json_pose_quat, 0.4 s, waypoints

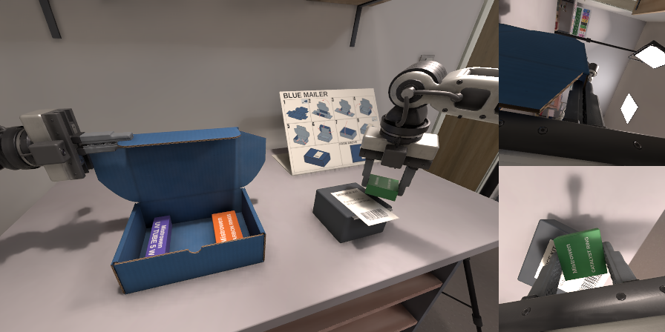R 465 -351 117, 15 -15 -98, -67 -74 1, 55. L 502 158 229, 12 -99 0, 0 0 100, 2. Base. Camera 130 -13 347, 89 -12 -44, -14 -99 0
{"right": {"position": [0.465, -0.351, 0.117], "rotation": [0.043, 0.928, -0.357, 0.100], "gripper": 0.055}, "left": {"position": [0.502, 0.158, 0.229], "rotation": [0.707, 0.705, 0.043, 0.044], "gripper": 0.002}, "base": [0.000, 0.000, 0.000]}

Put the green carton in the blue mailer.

{"right": {"position": [0.476, -0.229, 0.117], "rotation": [0.015, 0.985, -0.133, 0.107], "gripper": 0.051}, "left": {"position": [0.509, 0.159, 0.247], "rotation": [0.678, 0.650, 0.280, -0.198], "gripper": 0.000}, "base": [0.000, 0.000, -0.001]}
